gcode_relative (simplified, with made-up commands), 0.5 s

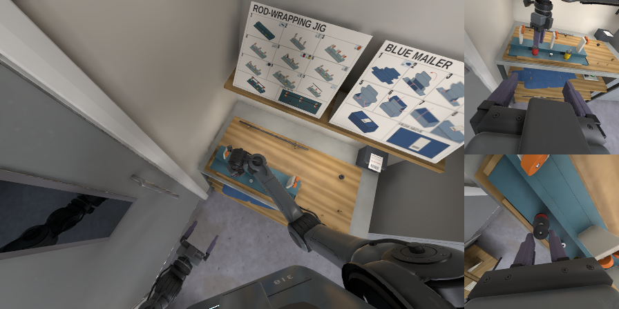R 424 -110 110, 0 0 -100, 27 -96 0, 30. L 200 104 201, 60 -68 -42, -75 -66 0, 94. Base. Camera 213 -17 957, 34 -11 -93, -31 -95 0

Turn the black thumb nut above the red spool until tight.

T1 G91 G1 X30.4 Y8.2 Z0.0
